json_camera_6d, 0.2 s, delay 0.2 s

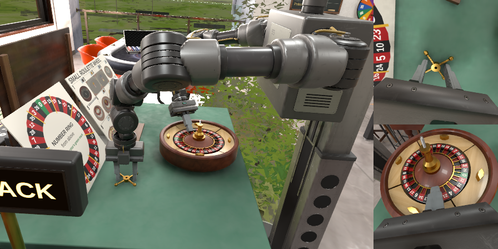R 13 19 1078, 30 91 -28, -89 16 -43, 0. L -194 167 851, -7 89 44, 100 3 9, 42. Base. Camera 557, 6 -89 -45
{"right": {"position": [0.013, 0.019, 1.078], "rotation": [0.352, -0.378, -0.856, -0.887, 0.156, -0.434], "gripper": 0.000}, "left": {"position": [-0.194, 0.167, 0.851], "rotation": [-0.071, -0.449, 0.891, 0.995, 0.030, 0.094], "gripper": 0.042}, "base": [0.000, 0.000, 0.000]}

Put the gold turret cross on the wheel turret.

{"right": {"position": [0.013, 0.019, 1.079], "rotation": [0.352, -0.376, -0.857, -0.888, 0.156, -0.433], "gripper": 0.000}, "left": {"position": [-0.194, 0.167, 0.851], "rotation": [-0.071, -0.449, 0.891, 0.995, 0.029, 0.094], "gripper": 0.000}, "base": [0.000, 0.000, 0.000]}
